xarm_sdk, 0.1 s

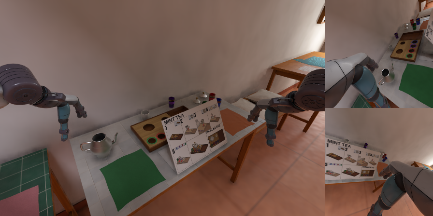R 638 -367 348, -1 -1 -100, 100 0 -1, 119, tips 21 -14 152, 30 130 154, 6 130 154. L 639 367 355, 0 -1 -100, -100 1 0, 119, tips 21 14 152, 30 -130 154, 6 -130 154. Base. Head 1 32. Camera 146 3 748, 85 2 -53, 3 -100 0
right.set_servo_cartesian([638.2, -367.5, 348.2, -179.7, 0.4, 89.9])
right.set_gripper_position(850)
right.move_thumb(21.4, -13.7, 151.9)
right.move_index(29.9, 129.7, 153.6)
right.move_middle(5.8, 130.4, 154.5)
left.set_servo_cartesian([639.0, 367.0, 354.9, 179.8, -0.4, -90.3])
left.set_gripper_position(850)
left.move_thumb(21.4, 13.5, 151.9)
left.move_index(29.9, -129.6, 153.6)
left.move_middle(5.8, -130.1, 154.5)
base.move(0.0, 0.0, 0.0)
head.move(1.5, 32.2)

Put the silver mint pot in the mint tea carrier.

right.set_servo_cartesian([638.3, -367.7, 347.9, -179.7, 0.3, 89.9])
right.move_thumb(21.2, -13.5, 151.9)
right.move_index(30.0, 129.5, 153.6)
right.move_middle(5.7, 130.2, 154.5)
left.set_servo_cartesian([639.1, 366.8, 354.8, 179.7, -0.3, -90.3])
base.move(19.8, -31.9, 1.7)
